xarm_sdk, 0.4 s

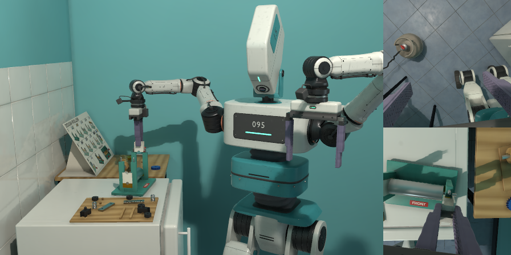R 73 -626 190, 0 0 -100, -92 -40 0, 21. L 353 263 299, 0 0 -100, 0 -100 0, 128. Base. Camera 1494 613 607, -82 -55 -18, -55 83 -1
right.set_servo_cartesian([73.5, -626.0, 190.5, 179.9, 0.2, -66.5])
right.set_gripper_position(137)
left.set_servo_cartesian([353.4, 263.3, 298.8, 180.0, -0.1, -0.1])
left.set_gripper_position(850)
base.move(0.0, 0.0, 0.0)

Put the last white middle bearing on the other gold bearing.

right.set_servo_cartesian([73.2, -626.5, 145.2, 180.0, 0.3, -66.6])
right.set_gripper_position(0)
left.set_servo_cartesian([353.2, 263.3, 299.0, 180.0, -0.1, -0.1])
base.move(-0.2, 0.0, 0.0)
